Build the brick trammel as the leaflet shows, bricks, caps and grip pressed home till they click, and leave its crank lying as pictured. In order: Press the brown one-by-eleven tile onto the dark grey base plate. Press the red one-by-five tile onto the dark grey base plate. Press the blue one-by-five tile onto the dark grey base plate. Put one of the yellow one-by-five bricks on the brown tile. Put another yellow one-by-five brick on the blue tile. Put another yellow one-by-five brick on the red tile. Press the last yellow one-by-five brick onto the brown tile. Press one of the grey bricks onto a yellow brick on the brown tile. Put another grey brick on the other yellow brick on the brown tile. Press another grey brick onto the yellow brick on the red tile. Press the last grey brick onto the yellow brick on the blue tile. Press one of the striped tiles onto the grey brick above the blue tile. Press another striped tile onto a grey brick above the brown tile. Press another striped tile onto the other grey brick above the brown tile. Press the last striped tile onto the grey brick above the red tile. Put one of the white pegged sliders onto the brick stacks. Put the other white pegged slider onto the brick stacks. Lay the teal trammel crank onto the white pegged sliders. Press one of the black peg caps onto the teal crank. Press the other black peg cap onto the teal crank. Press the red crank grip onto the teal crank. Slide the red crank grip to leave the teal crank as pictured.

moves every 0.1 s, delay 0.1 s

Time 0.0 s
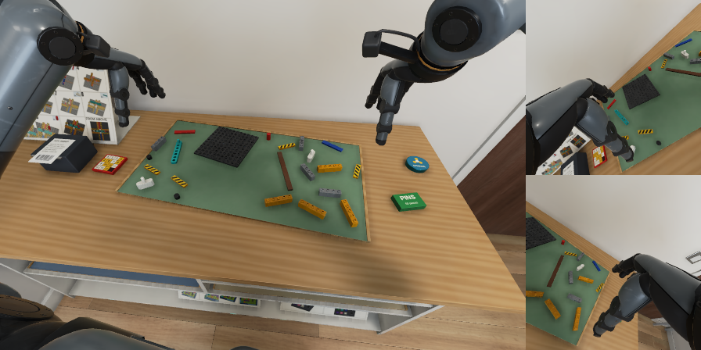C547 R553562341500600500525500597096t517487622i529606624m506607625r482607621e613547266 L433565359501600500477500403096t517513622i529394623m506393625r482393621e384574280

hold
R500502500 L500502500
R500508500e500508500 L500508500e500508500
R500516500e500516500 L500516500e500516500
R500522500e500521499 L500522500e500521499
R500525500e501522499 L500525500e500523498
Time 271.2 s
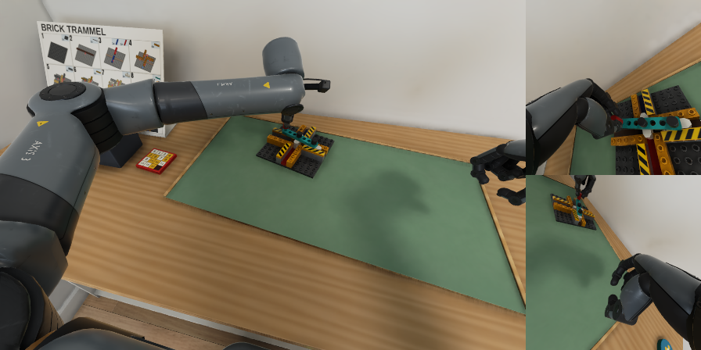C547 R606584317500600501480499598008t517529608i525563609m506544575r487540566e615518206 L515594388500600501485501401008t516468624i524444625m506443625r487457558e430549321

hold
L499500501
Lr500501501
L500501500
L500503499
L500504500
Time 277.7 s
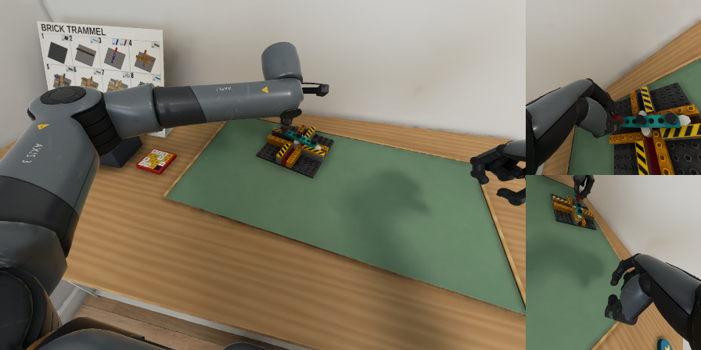C547 R606585317500600501480499598008t517529608i525563609m506544575r487540566e615518206 L515596387500600501485501401007t517465624i524443625m506440625r487460563e429551321

L496500495e494495499
L498500496r500499498e496498500
L499500498e498500500
Le500501500
hold
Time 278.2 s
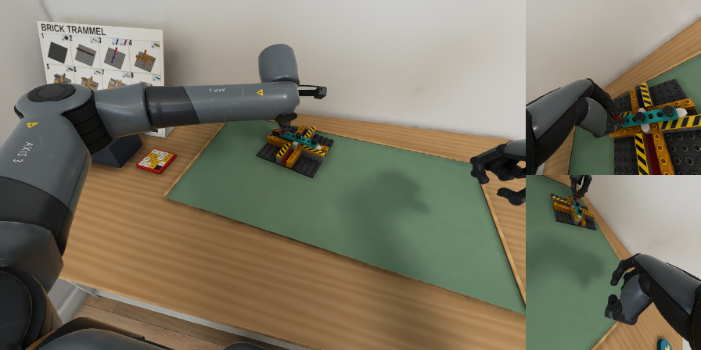C547 R606584317500600501480499598008t517529608i525563609m506544575r487540566e615518206 L513596385500600501485501401007t518465624i524443625m506441625r487459560e426549320

hold
Lt499495499i500503499m500503499
Lt500498500i500501500m500501500
Lt500501500i500499500m500499500
L500498499t500501500i500498500m500498500
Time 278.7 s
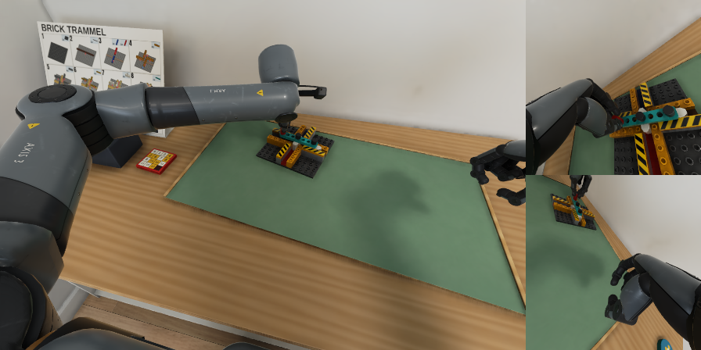C547 R606585317500600501480499598008t517529608i525563609m506544575r487540566e615518206 L513596385500600501485501401008t518466624i524443625m506441625r487459559e426550320

L499490499500501500500t500502500i500498500m500498500
L495483498500504500500t500503500i500497500m500497500
L477483493500513500500t500506500i501493500m500495500r500500501
L457486488500523500500t500504499i501493499r500501504
L444485484500529500500t499503499i500495499m500497499r500501505
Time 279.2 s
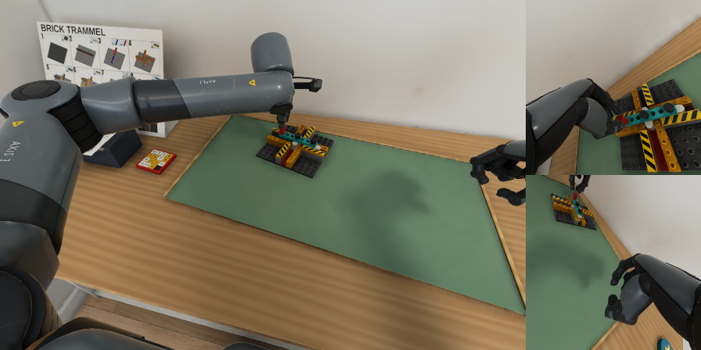C547 R606585317500600500480499598008t517529608i525563609m506544575r487540566e615518206 L509590383500600501476501403015t518470624i525439625m506437625r487459560e420548318

L439483481500532500500r500501505
L442483481499532500500t499500500r500500504e453478458
L448484484499529500500
L461486488500522500500i500501500
L474492492500515500500
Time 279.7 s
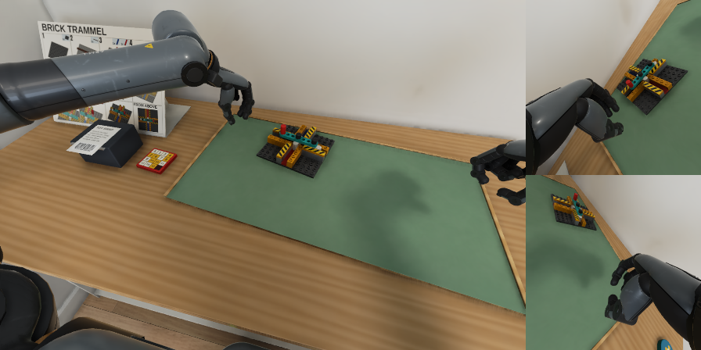C547 R606584317500600501480499598008t517529608i525563609m506544575r487540566e615518206 L479581374500600501428501431022t517472623i525434625m506434624r487460566e393539298

L487497496499507500500
hold
hold
hold
hold
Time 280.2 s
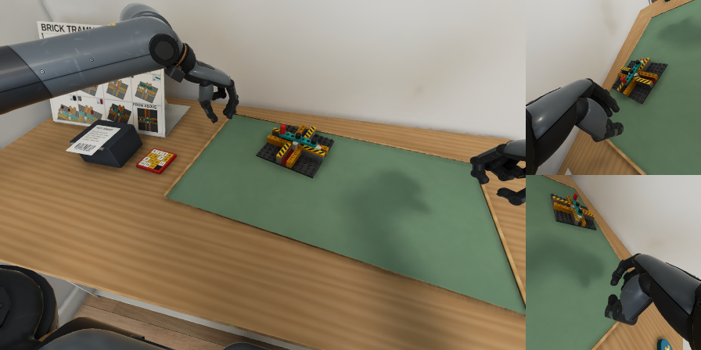C547 R606584317500600501480499598008t517529608i525563609m506544575r487540566e615518206 L472579372500600501419501441021t517472624i525435625m506434624r487459567e390537293

hold
hold
hold
hold
hold
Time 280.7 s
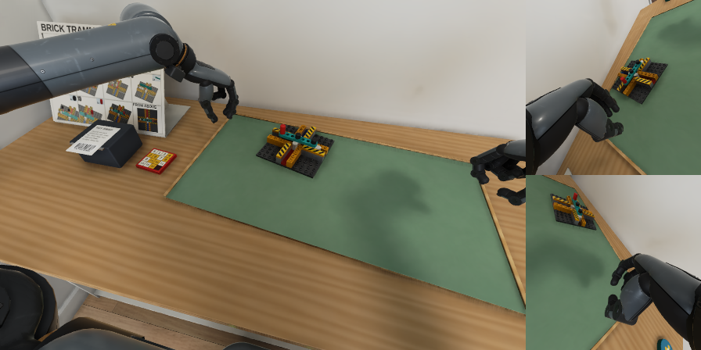C547 R606584317500600501480499598008t517529608i525563609m506544575r487540566e615518206 L472579372500600501419501441021t517472624i525435625m506434624r487459567e390537293

hold
hold
hold
hold
hold
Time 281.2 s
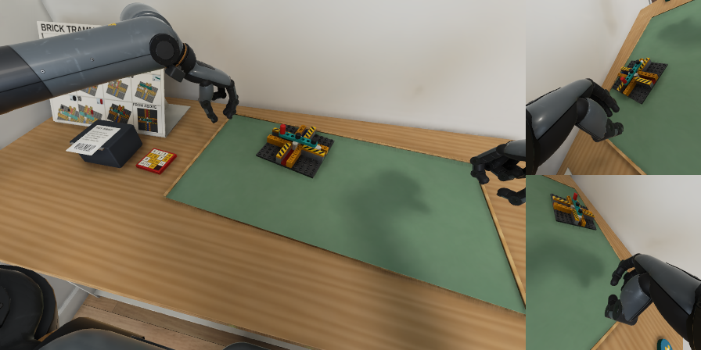C547 R606584317500600501480499598008t517529608i525563609m506544575r487540566e615518206 L472579372500600501419501441021t517472624i525435625m506434624r487459567e390537293

done
